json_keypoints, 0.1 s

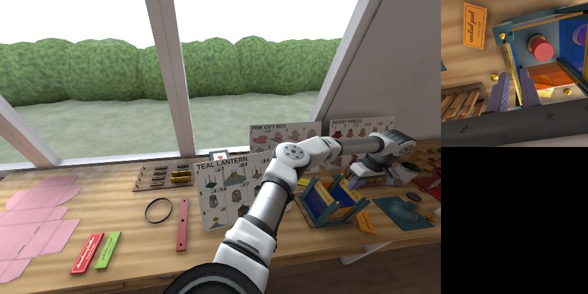R 551 -591 176, 0 -1 -100, -1 100 -1, 18. Base. Head -7 39. Camera 256 -11 675, 77 -9 -63, -12 -99 0
{"arm": {"points": [550.4, -590.2, 296.1, 550.8, -610.0, 176.2, 550.5, -572.2, 175.9]}, "base": [0.0, 0.0, 0.000], "head": [-0.122, 0.679]}

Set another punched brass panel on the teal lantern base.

{"arm": {"points": [555.7, -574.4, 335.6, 556.8, -598.2, 215.8, 555.1, -552.4, 215.5]}, "base": [-0.1, 0.0, 0.000], "head": [-0.124, 0.679]}
